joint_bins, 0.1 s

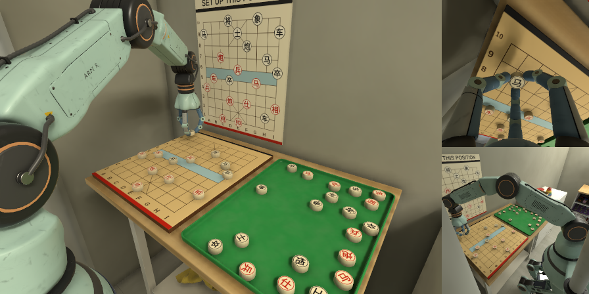R joints -18 49 57 -3 64 117, 595 206 61, -1 0 -100, -13 -99 0, 26, tips 0 -18 147, 21 12 146, -18 10 147. Torso joints 189. Base. Camera -104 -380 413, 76 49 -43, 52 -85 -4

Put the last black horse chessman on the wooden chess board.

125 133 119 127 132 145 19 128 128 128 128 128 128 128 128 128 128 128 128 128
